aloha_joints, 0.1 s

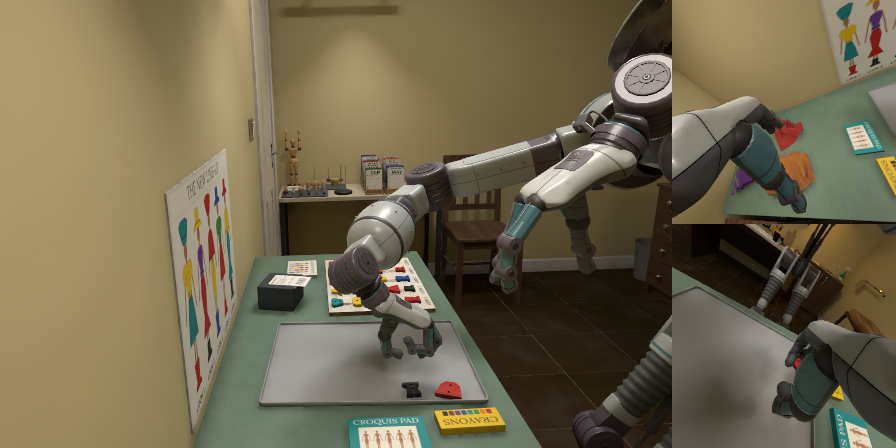R joints 99 17 -94 78 112 -94 -114, 617 42 51, -4 -1 -100, -99 10 4, 16, tips 24 32 133, 26 84 135, 9 54 93. L joints 105 94 -59 141 71 -87 66, 498 416 403, 2 1 -100, -94 -35 -3, 119, tips 22 14 152, 30 -130 154, 6 -130 154. Torso joints 459. Base. Camera 783 1053 645, -1 -96 -26, -100 1 -2
[1.825, 1.645, -1.037, 2.455, 1.232, -1.513, 1.149, 1.00, 0.022, 0.014, 0.152, 0.030, -0.130, 0.154, 0.006, -0.130, 0.154, 1.729, 0.290, -1.649, 1.354, 1.960, -1.641, -1.987, 0.14, 0.024, 0.032, 0.133, 0.026, 0.084, 0.135, 0.009, 0.054, 0.093, 0.459, 0.000, 0.000, 0.000]

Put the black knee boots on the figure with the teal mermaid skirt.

[1.825, 1.644, -1.037, 2.456, 1.232, -1.513, 1.151, 1.00, 0.022, 0.014, 0.152, 0.030, -0.130, 0.154, 0.006, -0.130, 0.154, 1.722, 0.175, -1.666, 1.252, 1.936, -1.673, -2.067, 0.14, 0.024, 0.031, 0.133, 0.026, 0.084, 0.135, 0.009, 0.054, 0.093, 0.460, 0.000, 0.000, 0.000]
